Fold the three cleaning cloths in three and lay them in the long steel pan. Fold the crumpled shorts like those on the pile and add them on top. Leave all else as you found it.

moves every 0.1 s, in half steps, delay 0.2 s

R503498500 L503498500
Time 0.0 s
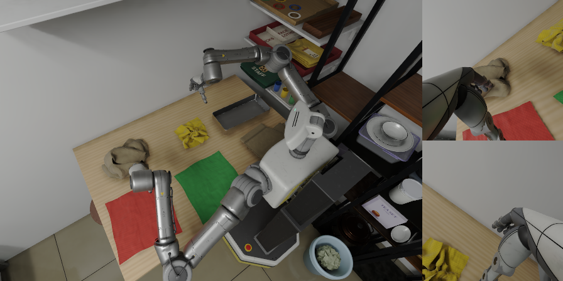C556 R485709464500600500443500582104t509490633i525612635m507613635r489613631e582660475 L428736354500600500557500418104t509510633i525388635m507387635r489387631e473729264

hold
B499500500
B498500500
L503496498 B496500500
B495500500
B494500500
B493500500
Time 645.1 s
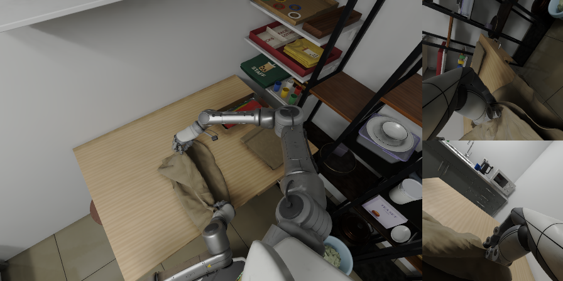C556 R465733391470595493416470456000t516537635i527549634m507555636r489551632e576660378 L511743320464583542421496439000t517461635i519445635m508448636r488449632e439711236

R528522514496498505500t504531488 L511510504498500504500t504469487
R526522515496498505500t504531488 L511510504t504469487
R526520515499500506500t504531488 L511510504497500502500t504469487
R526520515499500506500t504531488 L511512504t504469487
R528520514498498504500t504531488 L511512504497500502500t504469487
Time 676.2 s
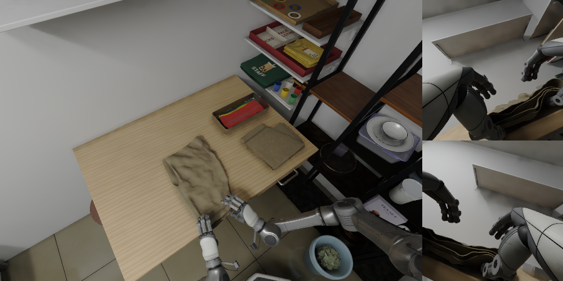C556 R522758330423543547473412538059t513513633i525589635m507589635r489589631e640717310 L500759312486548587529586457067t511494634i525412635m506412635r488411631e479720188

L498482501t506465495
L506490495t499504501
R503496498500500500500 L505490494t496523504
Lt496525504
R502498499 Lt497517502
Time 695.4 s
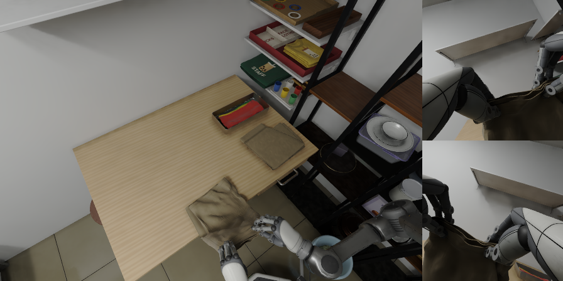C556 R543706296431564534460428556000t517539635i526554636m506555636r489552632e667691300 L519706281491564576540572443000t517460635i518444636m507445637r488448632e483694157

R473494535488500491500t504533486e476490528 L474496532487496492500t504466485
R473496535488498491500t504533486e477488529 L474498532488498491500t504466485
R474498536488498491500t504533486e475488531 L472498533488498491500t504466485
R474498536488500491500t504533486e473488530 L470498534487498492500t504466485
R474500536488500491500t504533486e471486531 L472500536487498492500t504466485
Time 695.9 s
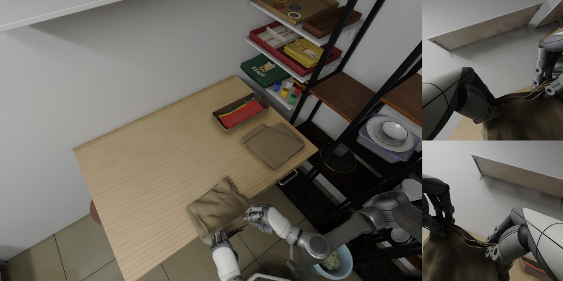C556 R536706305436572527454437562000t517539635i526554636m506555636r489552632e662689306 L513707289494572569546563437000t517460635i518444636m507445637r488448632e480693165

R473502537488500491500t504533486e471484531 L472502536488498491500t504466485
R473504537487502489500t504533486e470484530 L470504534488500491500t504466485
R474504536487502489500t504533486e469482528 L470504534487500492500t504466485
R473506535488500491500t504533486e470482530 L470506534487500492500t504466485
R473506535488500491500t504533486e471482529 L472506533488498491500t504466485
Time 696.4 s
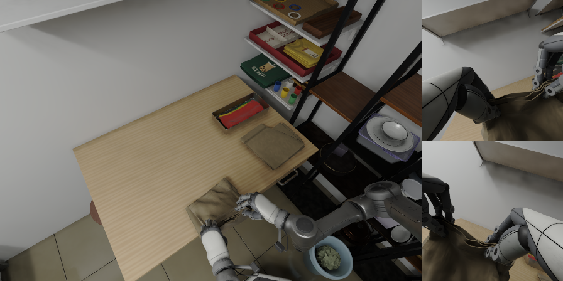C556 R529708314443580518450448569000t517539635i526554636m506555636r489552632e655685314 L506708298500580560550552431000t517460635i518444636m507445637r488448632e474691175

R476508535488500491500t504533486e470482527 L472508533488498491500t504466485
R476510535488502491500t504533486e472482526 L472510533488500491500t504466485
R476514535490502493500t504533486e471482524 L472512533490500493500t504466485
R476516535490500493500t504533486 L473514530490498493500t504466485
R477518532491500492500t504533486 L473518530490498493500t504466485
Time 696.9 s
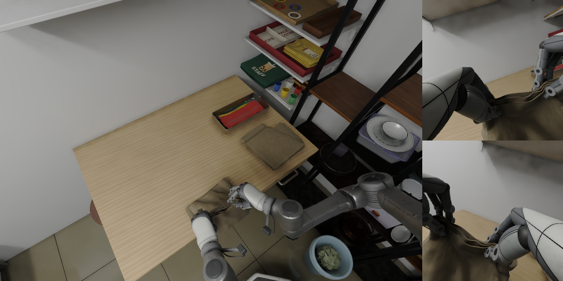C556 R522711323449586509446460574000t517539635i526554636m506555636r489552632e648681320 L499711307507586551554540426000t517460635i518444636m507445637r488448632e468687184

R477518532491500492500t504533486 L474520532490500493500t504466485
R478520534490500493500t504533486 L475520531490500493500t504466485
R478520534490500493500t504533486 L474520529490500493500t504466485
R478520531490500493500t504533486 L474520529491500494500t504466485
R480520530492500493500t504533486e469484518 L475520526491500494500t504466485e488482534
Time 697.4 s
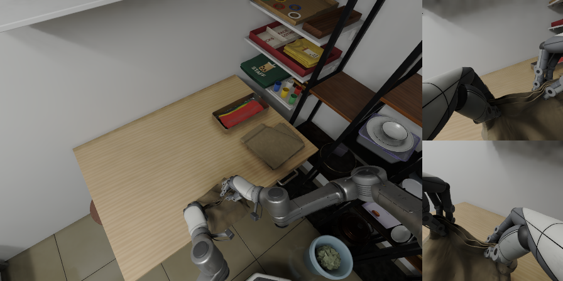C556 R516717331455589501444471577000t517539635i526554636m506555636r489552632e641677325 L493717315513589543557529423000t517460635i518444636m507445637r488448632e465683192

R480522530492502493500t504533486e467484517 L476522528491498494500t504466485e489482536
R480524530492502493500t504533486 L477524527491498494500t504466485
R480526530492500493500t504533486 L476526525491500494500t504466485
R481526529491500494500t504533486 L476526525491500494500t504466485
R483528527491500494500t504533486 L478528524491500494500t504466485
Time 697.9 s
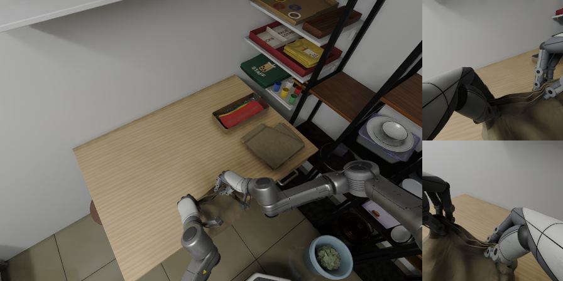C556 R510723338461592494442480579000t517539635i526554636m506555636r489552632e634674328 L487724322518592535558519421000t517460635i518444636m507445637r488448632e463680200

R483528527492500493500t504533486 L479528525492498496500t504466485
R483528527492502493500t504533486 L478530524492498496500t504466485
R483530527492502493500t504533486 L478530524492500496500t504466485
R482530526494500495500t504533486 L479530523492500493500t504466485
R483532525494500495500t504533486e459488505 L480532520492498493500t504466485
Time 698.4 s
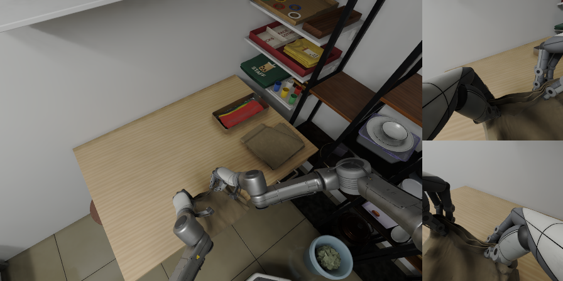C556 R505732344466593487441490580000t517539635i526554636m506555636r489552632e626673330 L482732329523593528559510420000t517460635i518444635m507445637r488448632e463678207

R486532525492500493500t504533486 L480532520492498496500t504466485
R486532525492502493500t504533486 L483532520492500496500t504466485
R487532522492502493500t504533486 L481532519492500496500t504466485e505484544
R488534521492500493500t504533486 L481534519491500494500t504466485
R487532519494500495500t504533486 L483534517492498496500t504466485
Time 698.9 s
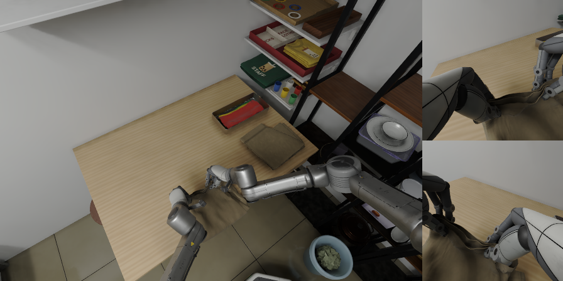C556 R501741350471594480441499581000t517539635i526554636m506555636r489552632e617670330 L477740335528593522559501419000t517460635i518444636m507445637r488448632e465676215

R489530518494500495500t504533486 L485532513492498496500t504466485
R493526515495502496500t504533486 L488526511495500496500t504466485
R496518511498502497500t504533486 L490518507496500498500t504466485
R499510506t504533486 L494510502t504466485
R502502503500500497500t504533486 Lt504466485
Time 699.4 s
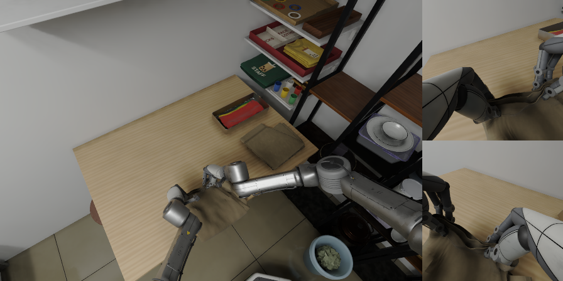C556 R498749354475593474441507581000t517539635i526554636m506555636r489552632e608669329 L474749339533593516558493419000t517460635i518444636m507445637r488448632e467674224

Rt504533486 Lt504466485
R503498500500500500500t504533486 Lt504466485
Rt504533486 Lt504466485
Rt504533486 Lt504466485
Rt504533486 Lt504466485
Rt504533486 Lt504466485
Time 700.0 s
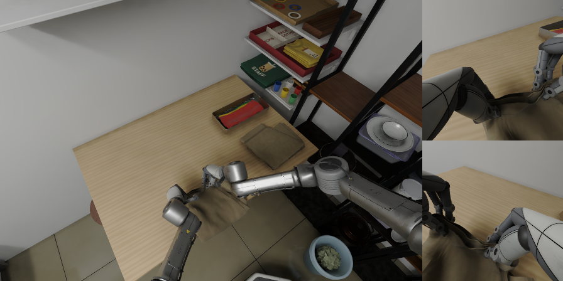C556 R497750355476593473441508580000t517539635i526554636m506555636r489552632e606669328 L474750339533593515559493419000t517460635i518444636m507445637r488448632e468674226

Rt504533486 Lt504466485
Rt504533486 Lt504466485
Rt504533486 Lt504466485
Rt504533486 Lt504466485
Rt504533486 Lt504466485
Rt504533486 Lt504466485
Rt504533486 Lt504466485
Rt504533486 Lt504466485
Rt504533486 Lt504466485
Rt504533486 Lt504466485
Rt504533486 Lt504466485
Rt504533486 Lt504466485
Rt504533486 Lt504466485
Rt504533486 Lt504466485
Rt504533486 Lt504466485
Rt504533486 Lt504466485
Rt504533486 Lt504466485
Rt504533486 Lt504466485
Rt504533486 Lt504466485
Rt504533486 Lt504466485
Rt504533486 Lt504466485
Rt504533486 Lt504466485
Rt504533486 Lt504466485
Rt504533486 Lt504466485
Rt504533486 Lt504466485
Rt504533486 Lt504466485
Rt504533486 Lt504466485
Rt504533486 Lt504466485
Rt504533486 Lt504466485
Rt504533486 Lt504466485
Rt504533486 Lt504466485
Rt504533486 L499498498t504466485
R504500502t504533486 L499500498499500498500t504466485
R502504503499500498500t504533486 L498504501t504466485
R501510504t504533486 L497510502497500500500t504466485
R499512506498502497500t504533486 L496512505496498498500t504466485
R499514508498502497500t504533486 L496514505496498498500t504466485
R499514508498500497500t504533486 L496514505496500498500t504466485
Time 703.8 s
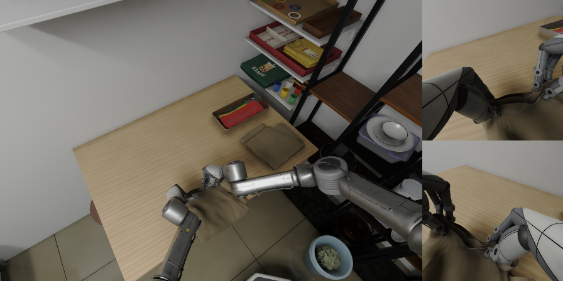C556 R497751355476593473441509580000t517539635i526554636m506555636r489552632e605669328 L474751340534593514558491419000t517460635i518444636m507445637r488448632e469673227

R499516506498500497500t504533486 L498516504496500498500t504466485
R499516506498500497500t504533486 L498516504t504466485
R499516506498500497500t504533486 L497516502497500500500t504466485
R500514503496500498500t504533486 L497514502496500498500t504466485
R500514503t504533486 L497514502t504466485
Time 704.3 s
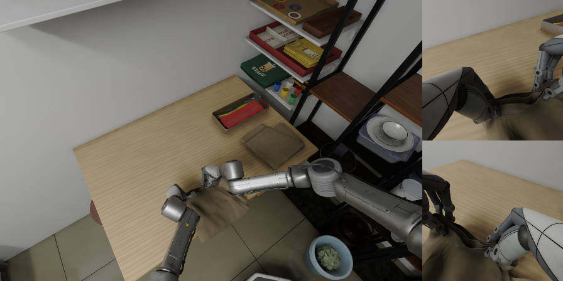C556 R496756357479593470442512580000t517539635i526554636m506555636r489552632e599669326 L473756342536593511559487420000t517460635i518444636m507445637r488448632e472673232

R500512503499500498500t504533486 L498512501497500500500t504466485
R501510502t504533486 L498510501497500500500t504466485
R503506500499502498500t504533486 L499506498t504466485
Rt504533486 L500502497t504466485
R503498498t504533486 Lt504466485
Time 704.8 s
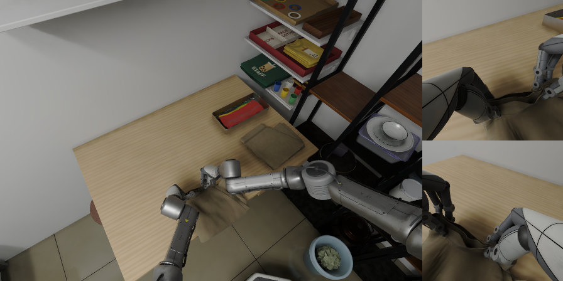C556 R495760358480592468442515580000t517539635i526554636m506555636r489552632e594669324 L472760343537592509558484420000t517460635i518444636m507445637r488448632e475673236

Rt504533486 Lt504466485
Rt504533486 Lt504466485
Rt504533486 Lt504466485
Rt503527489i496486494m500493496r500503500 Lt503472488i503514494m499508495r500497500
Rt500509495i499502499m500506498r500508500 Lt500491495i505501498m500492500r500492500
Rt498490499i500521502m500518500r500521501 Lt498511499i505483500m500481499r500479501
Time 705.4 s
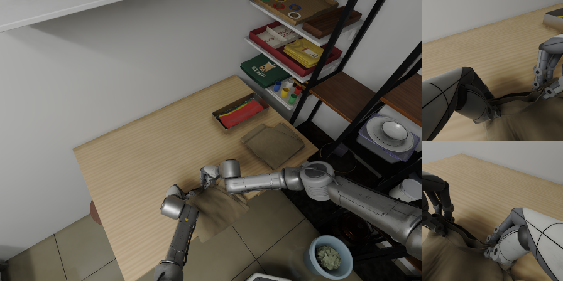C556 R495761359480592467443516580000t517539635i526554636m506555636r489552632e593669323 L472761343537592509558484420000t517460635i519444636m507445637r488448632e476673237

Rt497483499i499521500m500523500r500523501 Lt497518500i503477501m500480499r500477501
Rt497480500i499520499m500518499r500515499 Lt497521500i501480499m500484498r500485499
Rt498489500i498510498m500508499r500509499 Lt498511500i501491499r500491499
Rt500497500i499504499r500504499 Lt500503500i500499499m500497500
Ri500499500m500499501 Lt500499500i500502500
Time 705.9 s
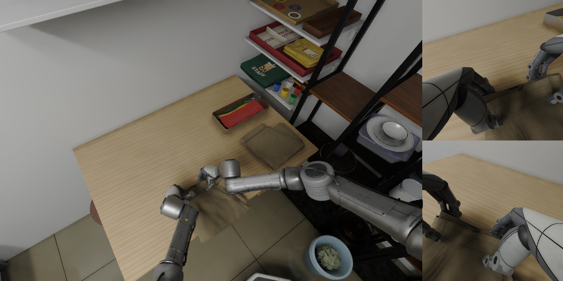C556 R495761359480592467443516580039t514523634i526578636m507579635r489576632e593669323 L471761343537592509558484420040t514477634i525420635m507423635r488424632e475673237

Ri500499500m500499500
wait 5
R504496495 L505498496
R505496494
L504496495
hold
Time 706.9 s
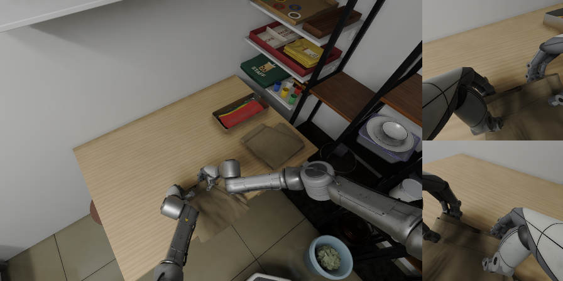C556 R495761358480592467443516580040t514522634i525579635m506579635r489579631e593669323 L472761343537592509558484420041t514478634i525421635m507421636r488421632e475673237

hold
L503498498
hold
R500494500 L500494500
R498490504501498502500 L497490502
R496482505504498502500e488486504 L494484505501500502500
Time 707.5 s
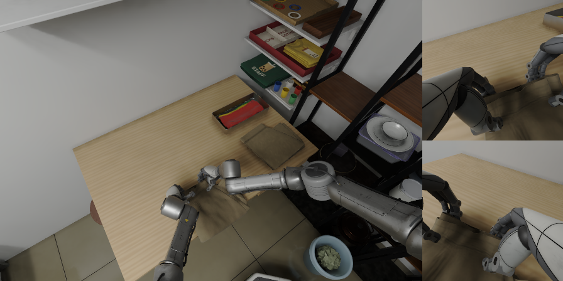C556 R495761358480592467443516580040t514522634i525579635m506579635r489579631e594669323 L472761343537592509558484420041t514478634i525421635m507421636r488421632e475673237

R496476508505498504500e493486508 L492478506505500504500
R497470510506500505500 L492470506508500504500
R500466510508500507500 L492466503509500506500
R504464505509500506500 L492464499510500507500
R507464502509500506500 L495464496510500507500
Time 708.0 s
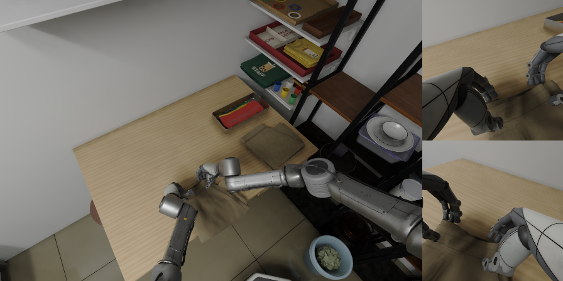C556 R494757361478593470441512580040t514522634i525579635m506579635r489579631e594667325 L470757345536593511558487420041t514478634i525422635m507421636r488421632e474672236

R508464501509500508500 L497464492510500507500e483498480
R510466500509500508500 L498464491509500506500e483498480
R513466501509500508500 L500466490509500506500e486504478
R514466499509500508500 L502466489510500507500e491508477
R516468498510500507500 L502468489510500507500
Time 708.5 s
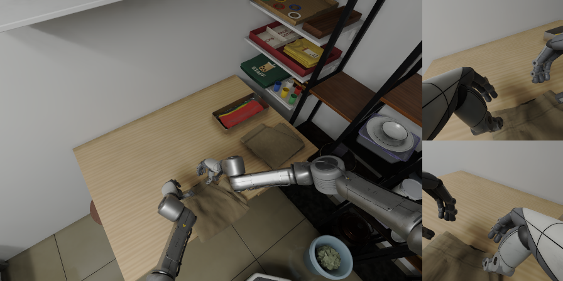C556 R494748363473594478441502581040t514522634i525579635m506579635r489579631e603668328 L467748344529594519559498419041t514478634i525422635m507421636r488421632e469672229

R516470495509500506500 L503470488509500506500
R514476495506500505500 L503476488508500504500
R513480498504500505500 L502480489505500504500
R509488498502500503500 L504488492
hold
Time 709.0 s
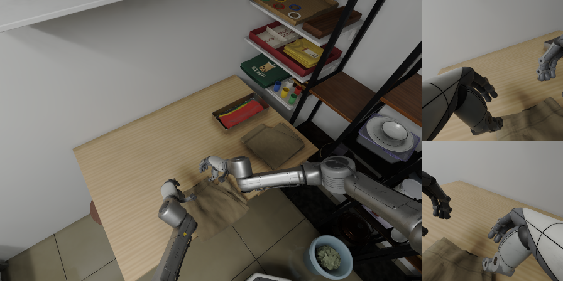C556 R497740363468594485441492581040t514522634i525579635m506579635r489579631e612670329 L467741343524593526559507420041t514478634i525422635m507421636r488421632e466674221

L502498499
hold
R502498496
hold
R506496495501500502500t499497500i500503500m500504500r500503500 L504494495501500502500t500502500i500497500m500498500r500497500
